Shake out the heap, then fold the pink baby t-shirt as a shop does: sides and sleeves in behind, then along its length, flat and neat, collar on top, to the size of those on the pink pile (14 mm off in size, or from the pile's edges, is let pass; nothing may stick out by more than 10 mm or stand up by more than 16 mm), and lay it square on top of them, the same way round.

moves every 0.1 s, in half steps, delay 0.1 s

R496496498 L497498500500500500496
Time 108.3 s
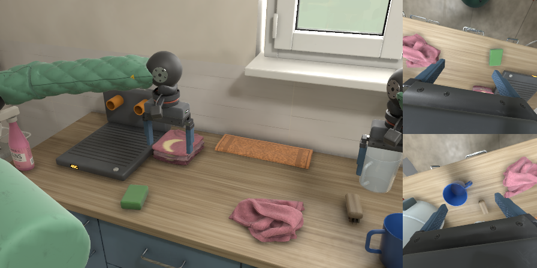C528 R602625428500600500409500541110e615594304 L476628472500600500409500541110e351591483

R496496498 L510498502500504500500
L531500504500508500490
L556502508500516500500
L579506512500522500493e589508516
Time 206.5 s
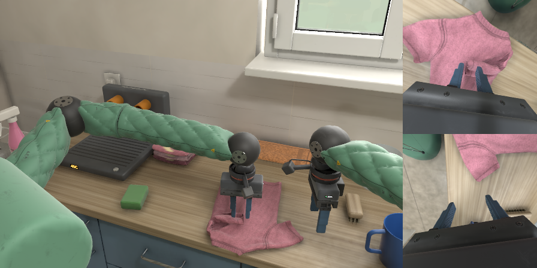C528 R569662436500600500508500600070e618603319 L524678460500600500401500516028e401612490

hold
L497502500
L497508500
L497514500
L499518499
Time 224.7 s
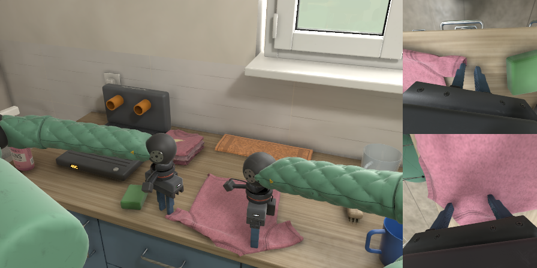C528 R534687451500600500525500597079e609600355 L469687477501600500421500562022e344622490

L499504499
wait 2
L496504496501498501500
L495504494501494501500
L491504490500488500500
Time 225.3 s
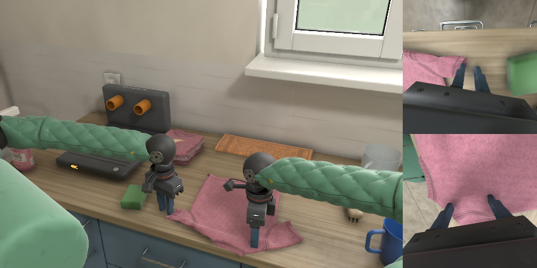C528 R534687451500600500525500597079e609600355 L469687477501600500421501561022e344623490

L486504488499484501500
L485504487500484503500
L486504488501484501500
L486504488500484500500
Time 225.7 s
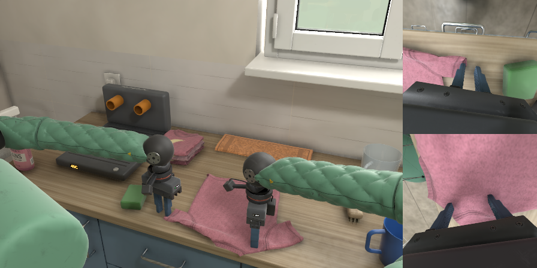C528 R534687451500600500525500597079e609600355 L467687476501600500415501553022e342623489

L485504487500484500500
L488504490501488501500e500500500
L491504490500492503500e501500501
L495504494500496503500e506504503
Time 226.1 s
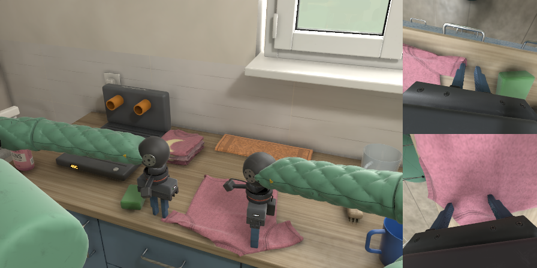C528 R534687451500600500525500597079e609600355 L465687474501600500410501543022e340622489

Le506504503
hold
hold
R499480499 L496482498
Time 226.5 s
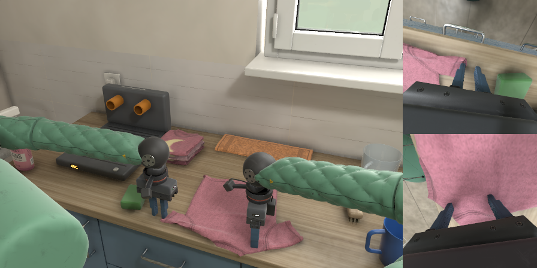C528 R534687451500600500525500597079e609600355 L465687473501600500409501541022e340622489

R499458499500500500497 L496458498501500501503
R499436499500496500500e493476495 L500438500
R497428497500488500494 L503430503500498500500
R492434500500478500500 L508436514
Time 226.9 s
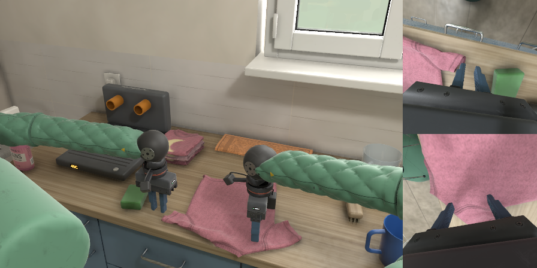C528 R534680451500600500524500597076e609597353 L464680473500600500409500541023e339619488

R489446502500468500495 L513448526500496500500e517478501
R486456505500464500500 L520460536500494500500
R481460506500464500495 L527464544500494500500
R477464508500464500500 L531468551500496500500
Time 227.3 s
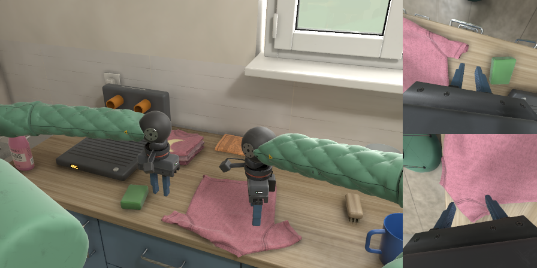C528 R532668452500600500503500600069e608593352 L467669479501600500408500539025e341613487

R474466507500464500495e486492526 L532470555500496500503
R473470509500464500500e485488528 L533474554500496500500
R471470510500464500496e486494532 L533476551501496499500
R471472510500464500500 L532478549503496500500
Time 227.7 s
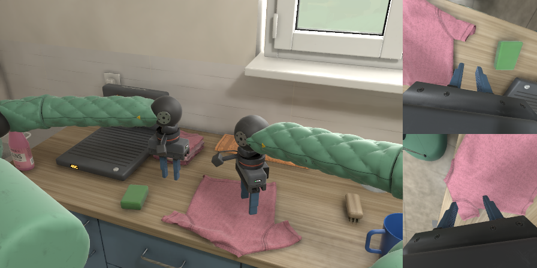C528 R527662454500600500477500597059e606591355 L474663490500600499407500536028e348612489

R471478507500464500497 L529482544501496501500
R473478506500464500500 L528486539500496500500
R473478509500464500497 L528486537501494499500e538498506
R471478510500464500500 L528486534
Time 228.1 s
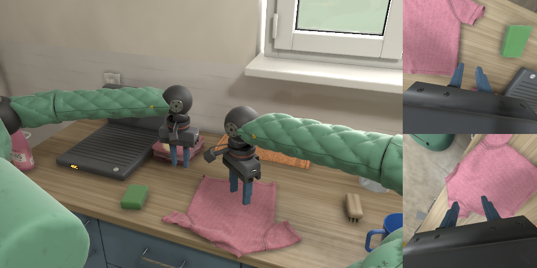C528 R522657456500600500451500587052e603590360 L481660500500600499406500533028e355610490

R468478510500464500497e483498535 L527486532501496499503
R468480510500464500500 L528488531500496500500
R468480510501464499496 L528488531500496500500
R466482510500464500500 L531490528501496499500
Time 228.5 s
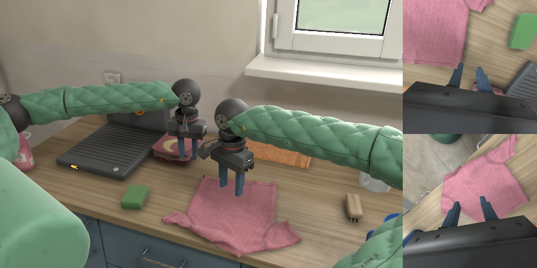C528 R516653458500600500430500572046e600589365 L487657507500600500405500530031e362609491

R464482511500464500497 L531490528501496499500
R464484511500464500500e480504537 L530490527500496500500
R463486513500464500497e479502539 L532492525500496500500
R463488513500464500500e480506540 L530494524501494499500
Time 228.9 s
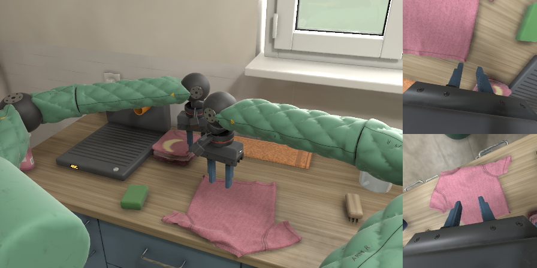C528 R509650461500600500413500550039e597588371 L494656514500600499404500527031e370609491

R461490511500466500500 L530494521
R467494509500472500500 L523496517501496501500
R476494506500480500500 L518496511
R487496504501490501500 L510496505
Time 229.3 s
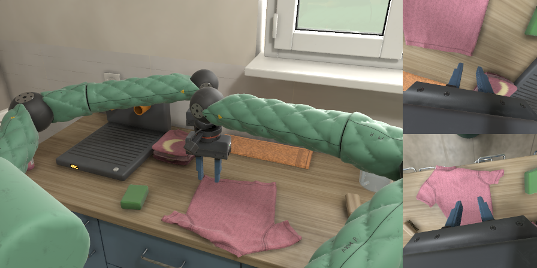C528 R501648464501600500404501528036e593588378 L500655519500600500403500524031e377608492

L503496500501500499500
R499498499500500500500
hold
R500496497 L497498497
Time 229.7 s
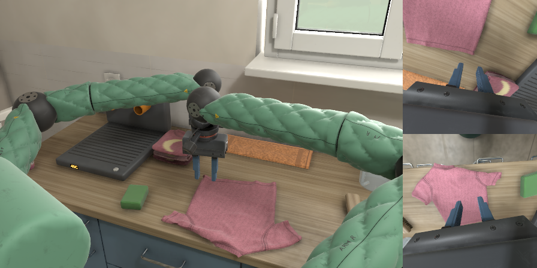C528 R500648464500600500403500523036e592589379 L502655520500600500403500523031e378608491

R507498493500506500500 L493498495
R517498489500516500505 L489498491
R529498484500524500500 L484498485500502500500
R536498480500530500509e517502474 L478498479500504500500e489504500
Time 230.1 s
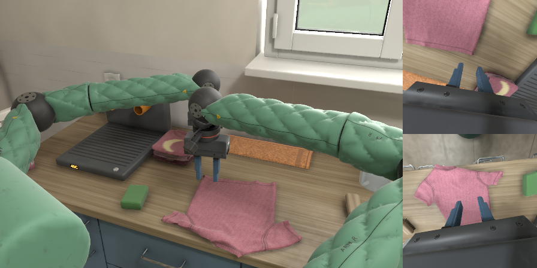C528 R501648464500600500404500528036e593589378 L501655519500600500403500523031e377608492

R538500479501534499500 L477500478
R539500480501536499513 L475500476500502500500
R538504482500534500500 L477502475500502500500
R538504482500534500518 L477504475500504500500
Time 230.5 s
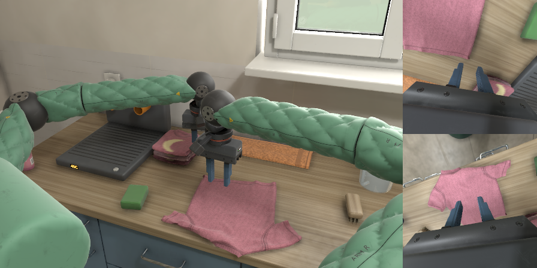C528 R510649460501600500414500550036e598588370 L496656515500600500403500525031e372608491

R535504482500534500500e515504475 L479504471
R535502482500534500503 L479504468499502499500
R532502481500532500500 L479504468499504499500
R535504482500534500504 L479506465500506500500
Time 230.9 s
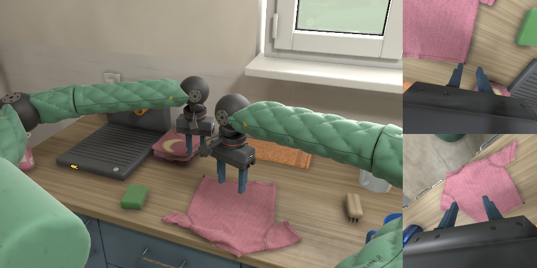C528 R518650456500600500429500570057e602588362 L492657509500600500404500527031e366608491

R535506484500534500500 L480506464499506501500
R535506484500534500504e511506479 L479506462499506501500
R533506486500534500500 L479508460500506500500
R532508484500534500503 L478510458500506500500e489504500
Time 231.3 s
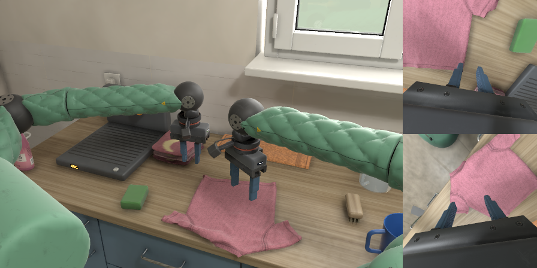C528 R525652453500600500449500586065e605589355 L488659502500600500405500532031e362610491

R532510484500534500500 L475514455500508500500
R530510486499534499504 L476514454500508500500
R530510488500534497500 L476516454500506500500
R529512490501534499504e508506485 L476520454500506500500
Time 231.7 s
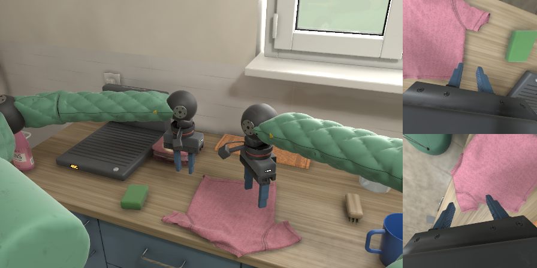C528 R533654450500600500472500596072e608591349 L483662493500600501407500536031e357610490

R526514490500534500500 L476522454499506499500
R523514490500534500503 L476526451497508500500
R522520491500534500500 L477538442499508501500
R522524491500534500500 L480550440500508500500e496522504
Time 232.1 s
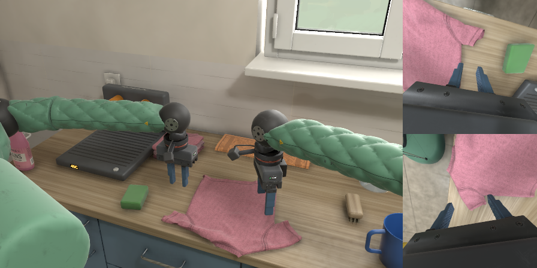C528 R539657448500600500497500600079e610592344 L479667483501600500409500541031e352613490

R517524492500530500500 L485562454500506500500e500528506
R512520495500526500500 L490570471500506500500e505540509
R506512497500518500500 L495562486e508540509
R503506497501512499500 L496548496e511530506
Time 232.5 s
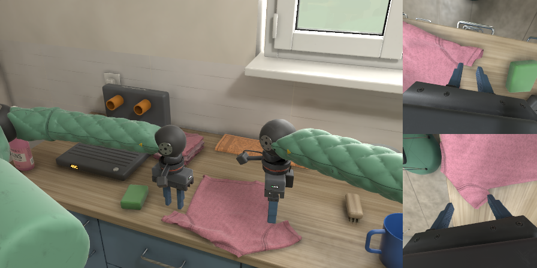C528 R543663447500600500519500598079e611594342 L476680473500600500411500546031e351618491

L497526500e504518504
R497496497500502500500
L499500499500500500497
hold
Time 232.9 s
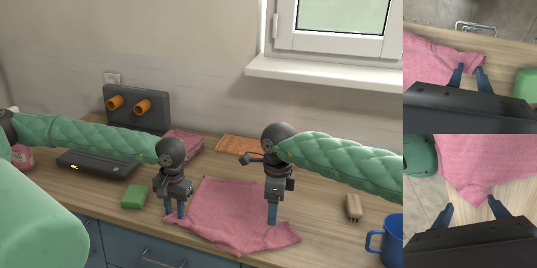C528 R543664447500600500525500597079e612594341 L476687473500600500411500546031e351621491

hold
hold
hold
L497500500500500500497
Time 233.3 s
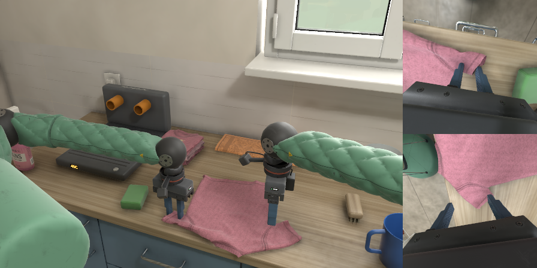C528 R544664447500600500525500597079e612594341 L476687473500600500411500546028e352621491

L497500500500500500509
L499500499500500500496
hold
L499500499501500501490
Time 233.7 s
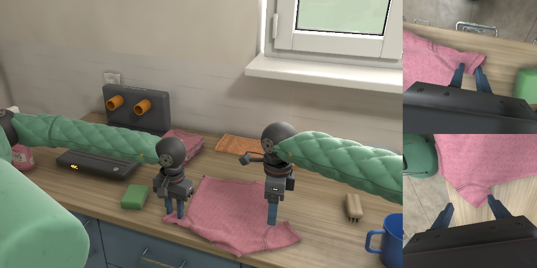C528 R543664447500600500525500597079e612594341 L476687473501600499411501546025e352621491

L500500497
L500500497500500500492
hold
L499500499500500500497
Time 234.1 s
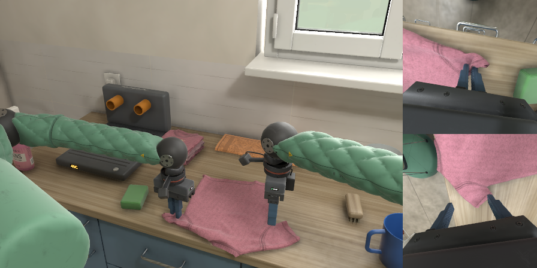C528 R544664447500600500525500597079e612594341 L477687472500600499411501546008e352621492

hold
L500500497
hold
hold
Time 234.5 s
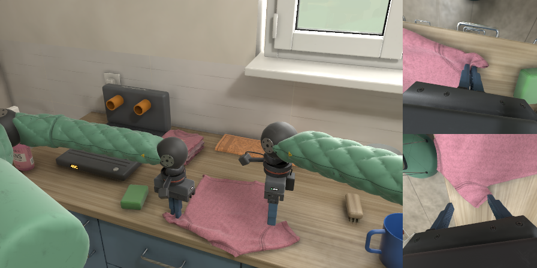C528 R543664447500600500525500597079e612594341 L477687472500600500411501546004e353621492

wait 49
L499490499
L501480499
L506472497
L507466496501498501500
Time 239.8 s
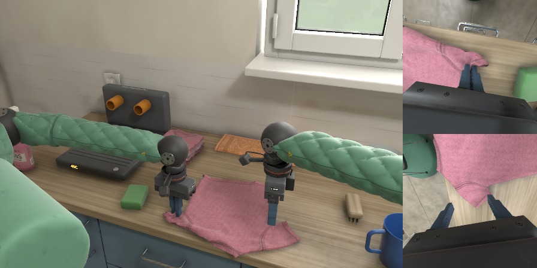C528 R544664447500600500525500597079e612594341 L478685472500600499411500546004e353620492

L512466495503492503500
L519468494504486507500
L526472493504484510500
L530474491504484510500
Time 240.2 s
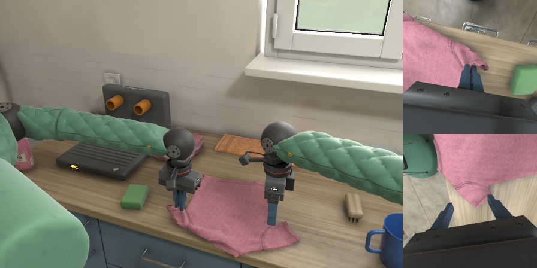C528 R543664447500600500525500597079e612594341 L481679471496600501408496540004e358616492

L532480490504484510500e561476501
L532486490504482510500
L533492491504482510500
L531500493504482510500
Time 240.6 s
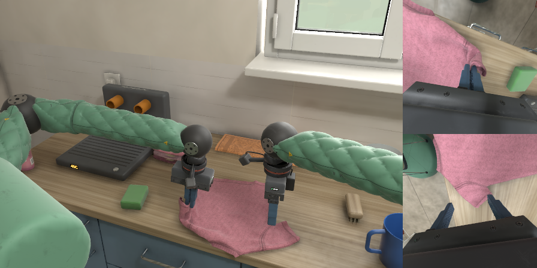C528 R544664447500600500525500597079e612594341 L489675469488599503405488528004e370610492

L532506490504482513500
L532508490504482513500
L530510491502482511500
L526514493501482510500
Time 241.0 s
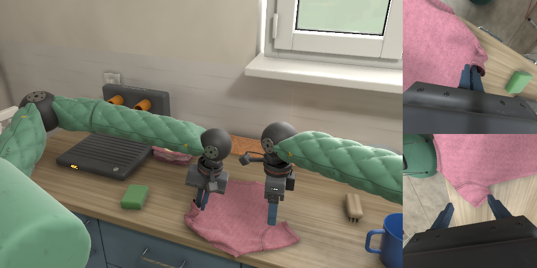C528 R544664447500600500525500597079e612594341 L496677468479598503403479515004e383608491

L520514495501488507500
L510508496
hold
hold
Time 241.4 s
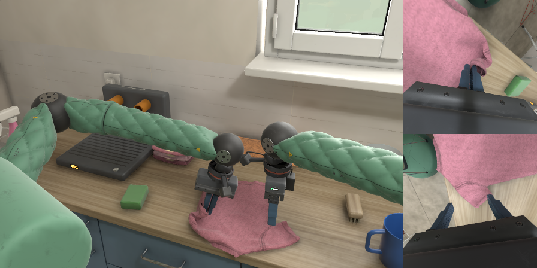C528 R544664447500600500525500597079e611594341 L500680467474597502404474508004e391608491

hold
hold
R509498495
R519498488 L499498499
R532498481e509514481 L503498497
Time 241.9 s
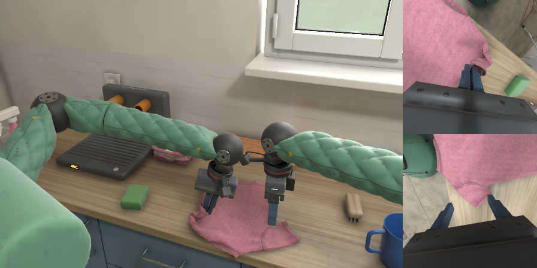C528 R544664446500600500525500597079e612594340 L500680467475597502404475508004e391608491

R540496479e510512472 L504500496
R546496476 L506502495e518506499
R546496476 L509504495e523504498
R546496476 L516508494
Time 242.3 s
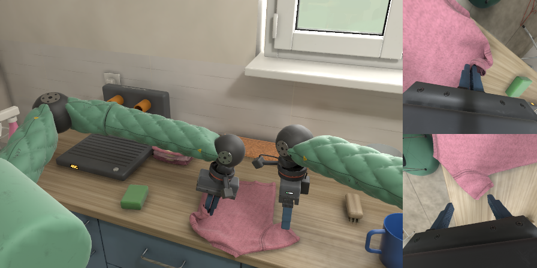C528 R553664442500600500525500597079e614597332 L501680466475597502404475508004e392609491

R545498478 L519514494500498500500
R536496483 L517514495
R525496488 L514510495
R510496493 L507506496
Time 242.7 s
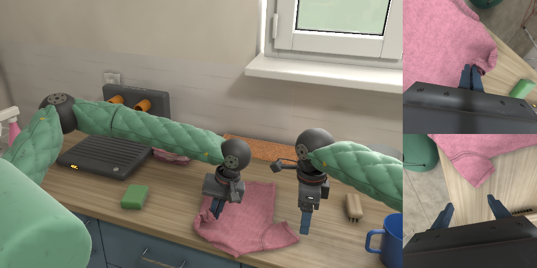C528 R563664438500600500525500597079e617601324 L505683465474597502404474507004e397609490

R502496496
hold
hold
hold
hold
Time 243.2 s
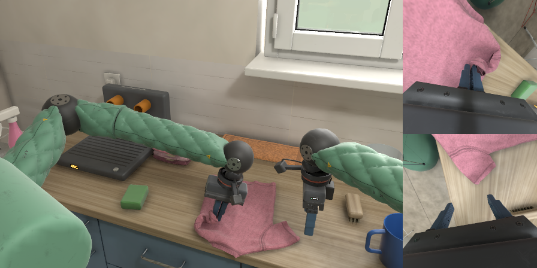C528 R564664437500600500525500597079e617602322 L507684465474597502404474507004e398610490

hold
L499496499500500500504
hold
L497496500500500500508
L497498500
L497498500501500499506
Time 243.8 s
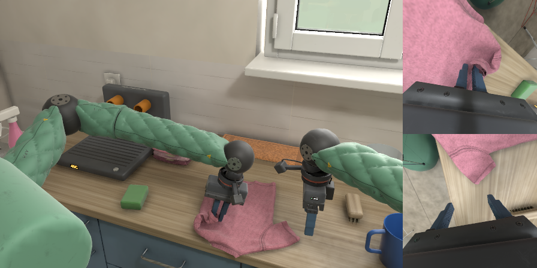C528 R564664437500600500525500597079e617602322 L507684465474597502404474507012e399610490

hold
L497496497500500500500
hold
hold
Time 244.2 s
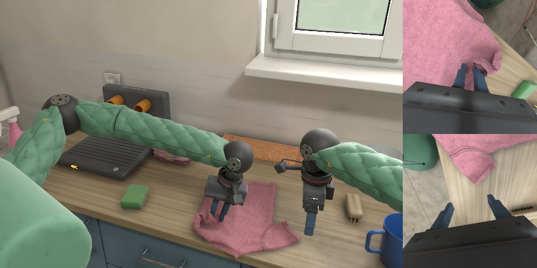C528 R564664437500600500525500597079e617602323 L507684465474597502404474507018e398610490

L497498500
hold
hold
L496498501
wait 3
L510496493
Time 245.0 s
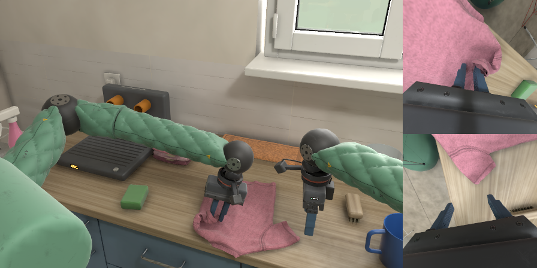C528 R564664437500600500525500597079e617602323 L506684465474597502404474507018e398610490

L522496488
L532498484
L535496484
L527484488
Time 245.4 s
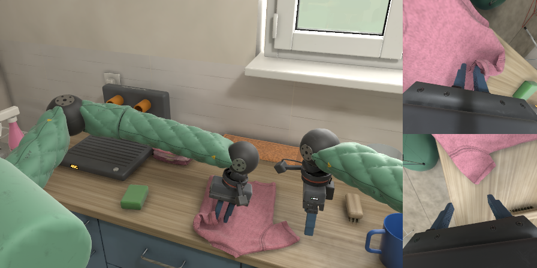C528 R564664437500600500525500597079e617602322 L511684464474597502404474507018e403610490

L516472494500500500503
L507458496
L502450496500504497505e505478493
L497450500499512490500e486486499
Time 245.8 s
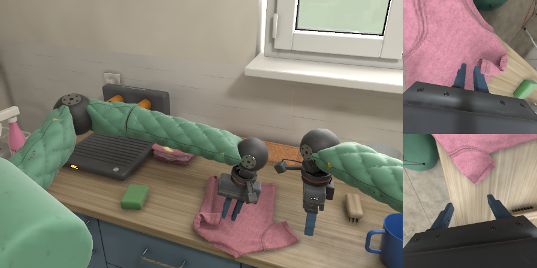C528 R564664437500600500525500597079e617602323 L515679462474597502404474507021e407609488

L491458502496522484503e470498506
L483468508494526481500e457514512
L474468510495526480503
L464472514495526480500
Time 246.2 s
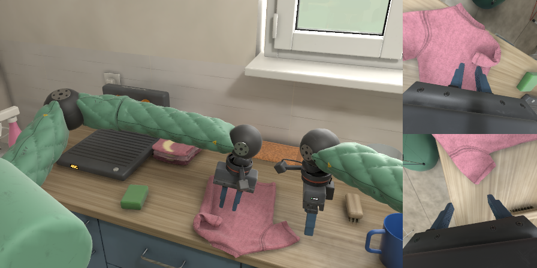C528 R564664437500600500525500597079e617602323 L514671463484599503404484521026e400606489

L461474514495526480500
L463480513496520484500
L470486509498514489500
L481492504497508494500
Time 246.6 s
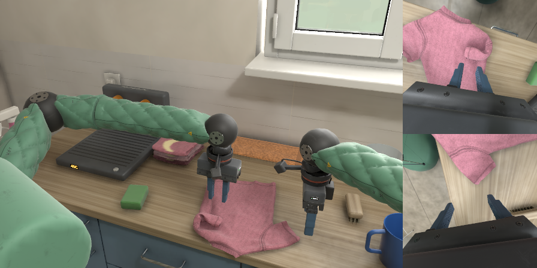C528 R564664437500600500525500597079e617602322 L507666466498600501407498538029e385609491

L493496501
hold
hold
L505504493503500506500
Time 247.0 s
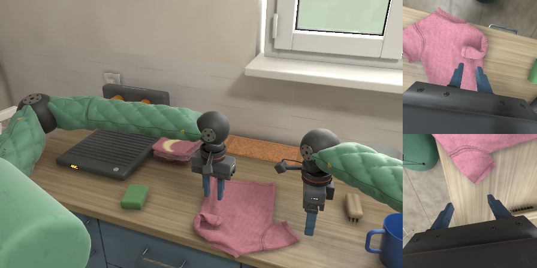C528 R565664437500600500525500597079e617602322 L505665466500600500409500541029e381610492

L512510489507500513500
L520518484509500519500
L522524482510500523497
L519530485513500526500
